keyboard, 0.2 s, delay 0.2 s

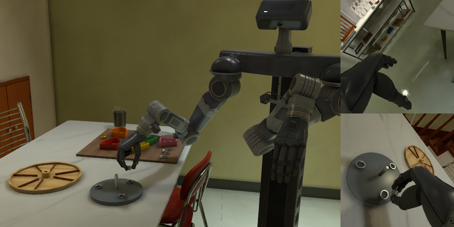R -150 543 1314, 0 100 0, -97 0 -24, 12, tips 15 33 124, 24 60 125, 6 61 125, -10 43 56, -22 42 51. L 306 384 919, 0 100 0, 52 0 85, 96, tips 15 12 123, 21 -106 124, 4 -106 125, -12 -107 122, -28 -104 102. Base. Camera 627, 0 25 97, 100 -1 0

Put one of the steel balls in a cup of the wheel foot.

R> f16 x12
